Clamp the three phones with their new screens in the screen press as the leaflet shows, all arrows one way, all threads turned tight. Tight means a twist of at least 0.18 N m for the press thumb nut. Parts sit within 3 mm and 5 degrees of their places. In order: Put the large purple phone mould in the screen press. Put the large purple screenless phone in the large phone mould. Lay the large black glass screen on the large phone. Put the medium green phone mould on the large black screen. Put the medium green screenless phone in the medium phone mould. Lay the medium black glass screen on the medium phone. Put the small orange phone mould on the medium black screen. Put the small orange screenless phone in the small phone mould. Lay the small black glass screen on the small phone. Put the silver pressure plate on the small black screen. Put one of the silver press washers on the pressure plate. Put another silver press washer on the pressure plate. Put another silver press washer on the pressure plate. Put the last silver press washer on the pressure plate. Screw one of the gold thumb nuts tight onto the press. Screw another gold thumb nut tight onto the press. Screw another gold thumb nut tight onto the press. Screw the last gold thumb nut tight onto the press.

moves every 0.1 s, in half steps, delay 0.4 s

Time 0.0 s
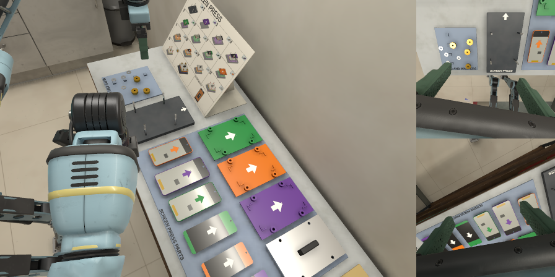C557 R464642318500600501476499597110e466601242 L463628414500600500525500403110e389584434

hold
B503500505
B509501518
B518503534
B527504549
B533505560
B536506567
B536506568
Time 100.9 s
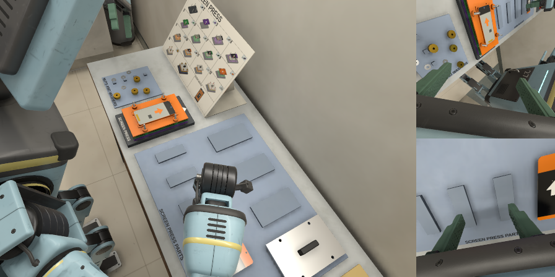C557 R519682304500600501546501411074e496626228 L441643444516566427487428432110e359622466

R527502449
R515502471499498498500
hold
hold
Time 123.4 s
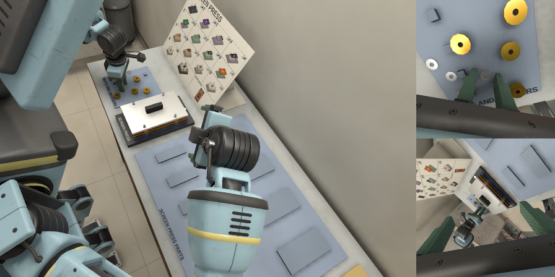C557 R506635344478573565479562424110e503621238 L435697434500600500494500400028e366627466

hold
L500504500500500500497
hold
L500504500500500500497
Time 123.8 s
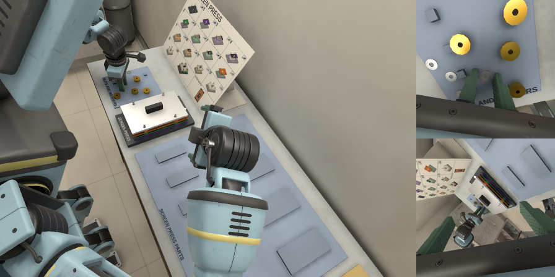C557 R506635344478573565479562424110e503621238 L435697434500600500494500400022e366628466

hold
L500504500500500500497
hold
hold
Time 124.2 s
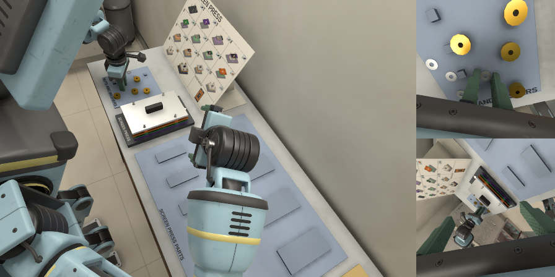C557 R506635344478573565479562424110e503621238 L435697434500600500495500400017e366628466

L502496499
L505484493
L510462481
L515448468
L524442452
L531444438e558466487
Re497496497 L537446427e566462482
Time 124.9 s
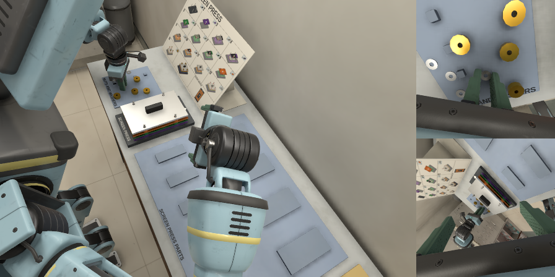C557 R506635345478573565479562424110e503621238 L435695434500600500495500400016e367627466

L539450420
L539460423
L534474433
L527488446
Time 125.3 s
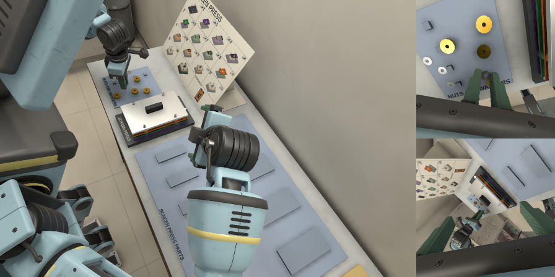C557 R506635344478573565479562424110e503621238 L441682422500600500495500400016e379619463

L519500462
L511510477
L506510489
L502508496
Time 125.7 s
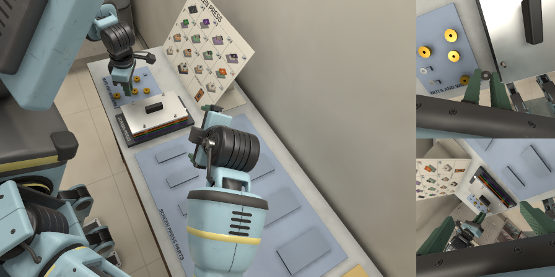C557 R506635344478573565479562424110e502621238 L449675407500600500495500400016e393616457

hold
hold
hold
L500502500
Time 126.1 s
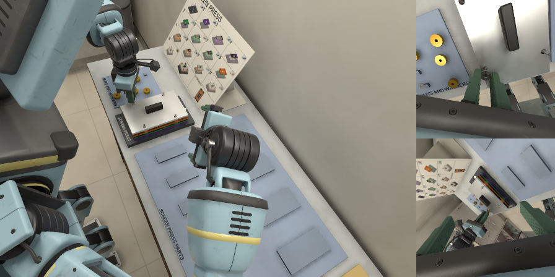C557 R506635344478573565479562424110e502621238 L451676402500600500495500400016e396616456

L501504502
L501508502
L500512500
L500514500e501498502
L500514500
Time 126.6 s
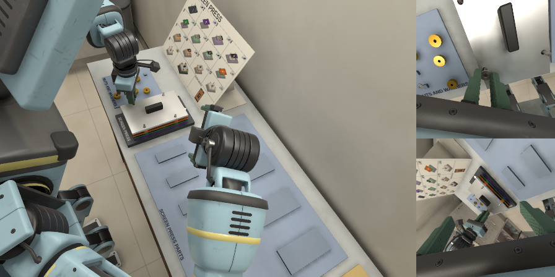C557 R506635344478573565479562424110e502621238 L451677402500600500495500400016e396617456

L500512500
L500514500
L500512500
L500508500
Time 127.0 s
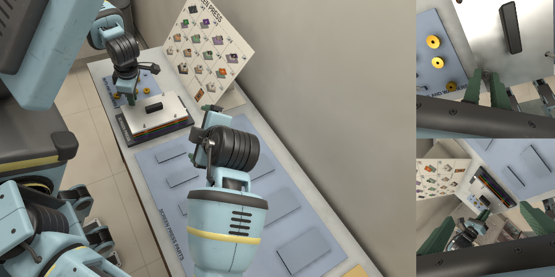C557 R506635344478573565479562424110e502621238 L451680402500600500495500400016e397617456

hold
hold
hold
L500500500500500500512
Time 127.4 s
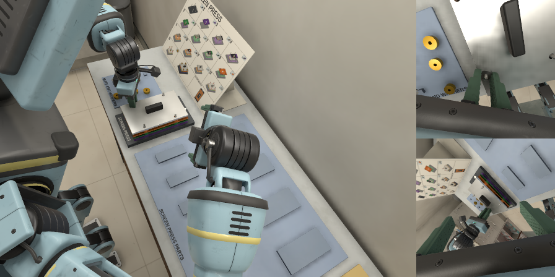C557 R506635344478573565479562424110e502621238 L451682402500600500495500400016e397619456

hold
hold
hold
L500494500
L500482500
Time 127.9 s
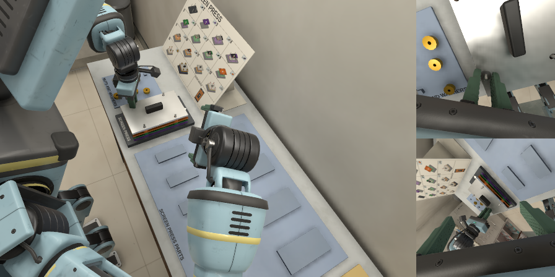C557 R506635344478573565479562424110e502621238 L451682402500600500495500400028e397619456

L500466503
L498450510500498500500
L493452522500494500500
L489466539500492500500
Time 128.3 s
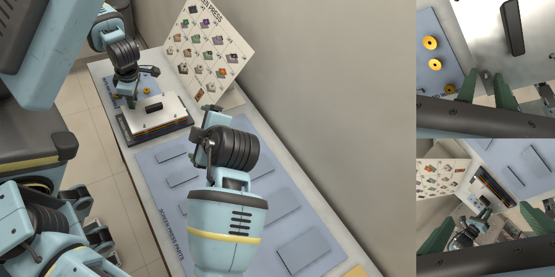C557 R506635344478573565479562424110e502621238 L451681402500600500495500400028e397618456

L483488560500488500500
L477510579500482500500e436508527
L473526593500480500500e430516527
L472534599500480500500e426520525
